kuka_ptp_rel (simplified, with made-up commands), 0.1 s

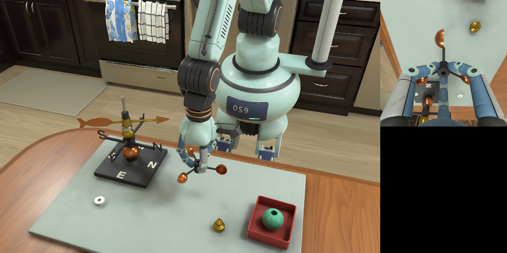R joints 6 29 109 2 34 18, 455 -51 134, 1 0 -100, 90 -44 1, 18, tips 0 -17 146, 14 9 146, -15 9 146. Torso joints 275. Base. Camera 1069 143 720, -76 -27 -59, -33 94 -1

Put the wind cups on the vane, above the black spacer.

PTP_REL {A1 1.98, A2 -1.89, A3 -0.23, A4 0.31, A5 2.25, A6 -1.84}
GRIP(3.6)
